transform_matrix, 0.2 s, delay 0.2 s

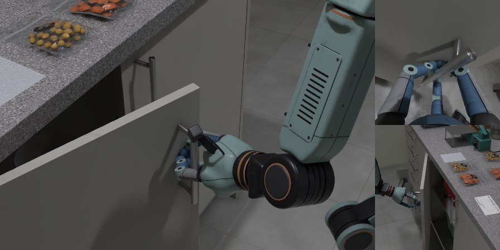R 524 -18 747, 40 -80 -45, -90 -44 -1, 0, tips 0 -10 146, 7 2 146, -6 3 146. Camera 711 709 1424, -19 -75 -63, -97 25 -1
matrix: 0.191 -0.898 0.395 0.524 -0.411 -0.439 -0.799 -0.018 0.891 -0.010 -0.453 0.747; gripper: 0.000; thumb: 0.000 -0.010 0.146; index: 0.007 0.002 0.146; middle: -0.006 0.003 0.146

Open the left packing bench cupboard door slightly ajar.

matrix: 0.193 -0.897 0.398 0.520 -0.410 -0.442 -0.798 -0.010 0.892 -0.009 -0.453 0.747; gripper: 0.044; thumb: 0.000 -0.030 0.147; index: 0.027 0.014 0.147; middle: -0.028 0.014 0.147
